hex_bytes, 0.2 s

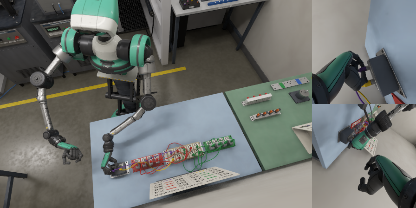R -497 975 143, 23 17 -96, 97 -1 23, 15, tips 17 26 107, 17 68 108, 6 43 74, -10 40 66, -21 39 59. L -287 1103 113, 61 46 -64, 73 -1 69, 1, tips 14 -36 104, 19 -58 108, 6 -45 62, -10 -43 55, -22 -42 51. Base. Camera 2021, -3 88 47, 100 3 0

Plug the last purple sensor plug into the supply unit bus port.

800800800800800800D8D8008008008008008008008008008008008008008008007B77F57E0800800800FFF800800800800800800800800800800800800800800800800800800
